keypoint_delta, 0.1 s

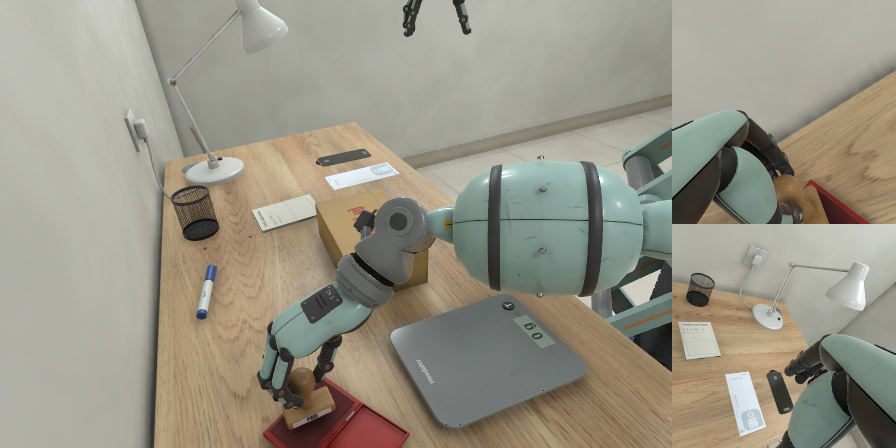R 190 138 915, 0 100 0, -90 0 44, 96, tips 15 -12 123, 21 106 124, 4 106 125, -13 107 122. L -80 410 315, -16 99 -7, 90 17 40, 24, tips 15 -27 124, 21 -66 126, 4 -66 125, -12 -61 122. Camera 497, -5 53 84, 100 10 0

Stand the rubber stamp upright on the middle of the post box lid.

R500500500501500500501499500 L504469517487498493514504507t502478493i499514496m500507498r500500500
